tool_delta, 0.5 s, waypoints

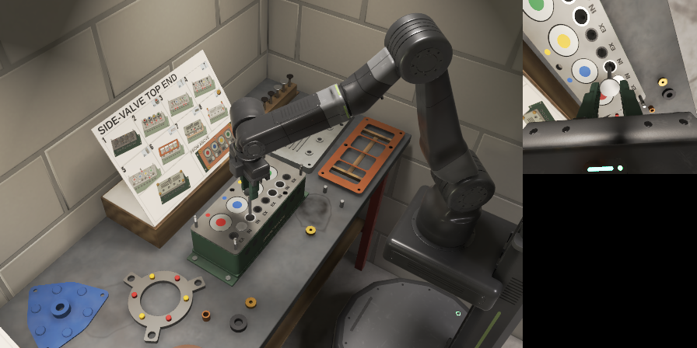R -25 932 859, 0 100 0, 53 0 -85, 28. Base. Camera 1149, 0 71 70, 100 0 0

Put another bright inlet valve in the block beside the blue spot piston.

R500500550500500500491 B500500500
